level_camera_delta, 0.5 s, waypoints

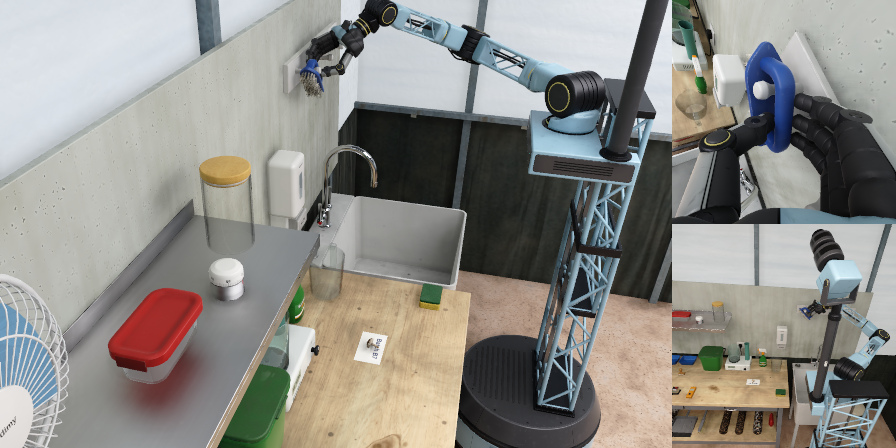R -48 586 1949, -72 57 -39, -67 -44 60, 19, tips 0 -22 175, 30 20 178, 0 20 178, -30 20 178. Camera 1238, 1 51 86, 100 -2 0

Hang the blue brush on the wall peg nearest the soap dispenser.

R494509503500500500485t500515494i500489496m500491497r500490496
